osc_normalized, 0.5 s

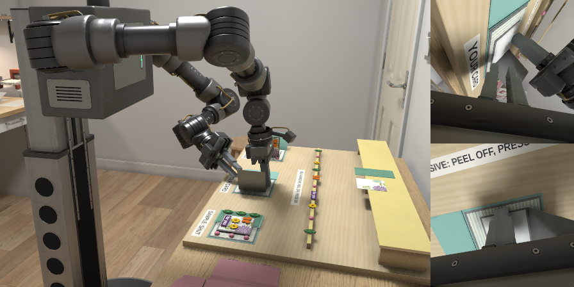R 528 -6 32, 17 -1 -99, -6 -100 0, 0. L 434 11 52, 74 -54 -41, 47 -3 88, 14. Base. Camera 603 -1050 474, -20 93 -30, 98 21 0

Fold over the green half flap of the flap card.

[-0.121, 0.003, 0.090, 0.005, -0.012, -0.001, 0.53, -0.234, 0.361, 0.059, -0.087, -0.341, -0.238, 0.14, 0.000, 0.000, 0.000]
